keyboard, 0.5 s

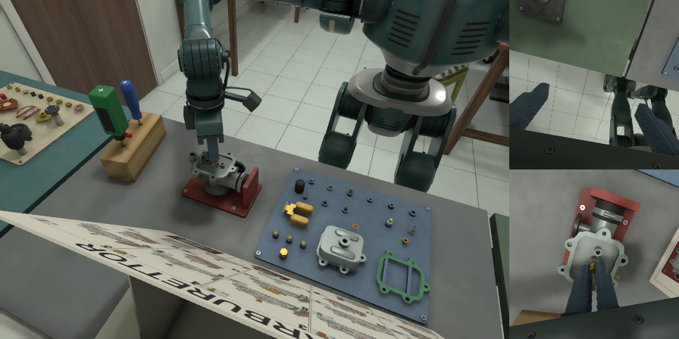R -85 443 465, 0 100 0, 14 0 -99, 8. L 642 256 314, 0 100 0, -93 0 37, 110. Base. Camera 563, 0 73 68, 100 0 0

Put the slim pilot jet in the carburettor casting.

R> d5 r18 q1 z8
